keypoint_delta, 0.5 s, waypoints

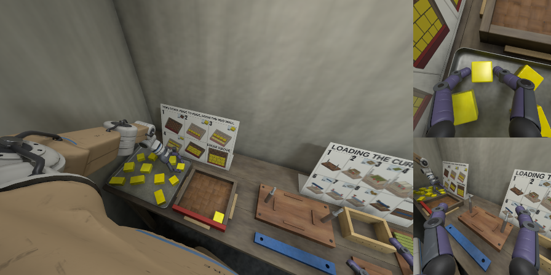R 418 470 59, -30 14 94, 95 1 30, 126, tips 0 -74 146, 0 74 147. L -146 701 477, 57 82 -7, -11 0 -99, 41, tips 0 29 146, 0 -29 147. Base. Head 33 45. Camera 729, 0 71 71, 100 0 0

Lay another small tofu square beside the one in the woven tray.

R500500500500500500500500500 L500500500503501522498501480t500489498i500516496
